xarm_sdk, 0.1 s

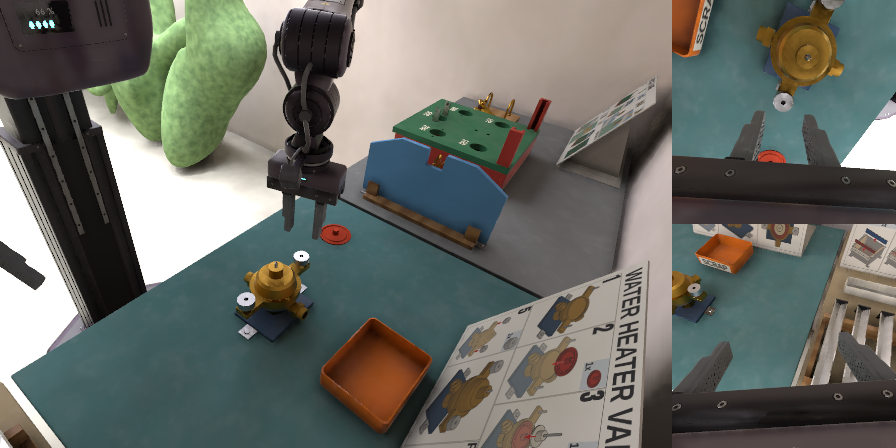R 386 -270 195, 74 30 -60, 42 -91 5, 110. L 492 117 152, 0 0 -100, -95 -33 0, 39. Base. Camera 799 -279 548, -42 68 -61, 80 59 11
right.set_servo_cartesian([385.8, -270.0, 194.5, 174.9, -52.7, 28.8])
right.set_gripper_position(850)
left.set_servo_cartesian([491.8, 117.1, 151.8, 180.0, -0.1, -71.0])
left.set_gripper_position(298)
base.move(0.0, 0.0, 0.0)

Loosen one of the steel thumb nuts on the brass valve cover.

right.set_servo_cartesian([385.6, -270.2, 193.9, 174.7, -52.6, 29.0])
left.set_servo_cartesian([491.7, 117.1, 146.2, 180.0, -0.1, -71.0])
base.move(0.2, -0.2, 0.0)
